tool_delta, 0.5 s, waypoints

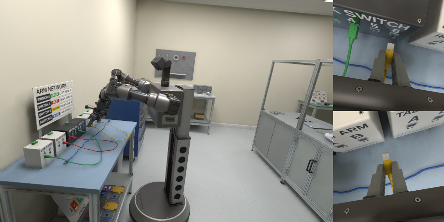R -550 556 1486, -40 92 3, 7 0 100, 13. L -567 540 1325, -49 87 2, 2 -1 100, 13. Base. Camera 1476, 2 27 96, 100 -9 0

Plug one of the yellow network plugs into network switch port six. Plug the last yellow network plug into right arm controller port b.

R501497501502500495487 L494503513500500501487 B500500500
